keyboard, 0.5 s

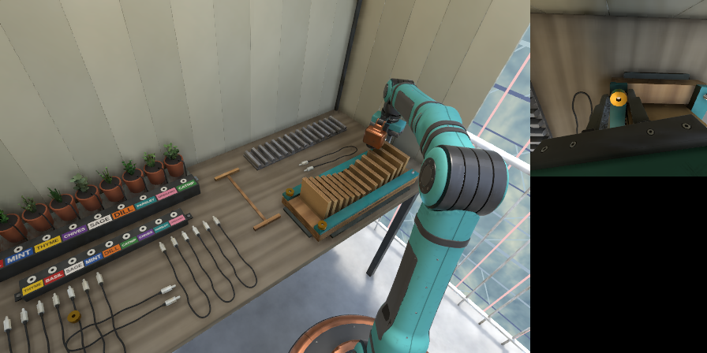R 460 738 931, 0 100 0, 76 0 -65, 31. Base. Camera 805, 2 70 71, 100 -3 0

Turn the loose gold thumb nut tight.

> e43 x31
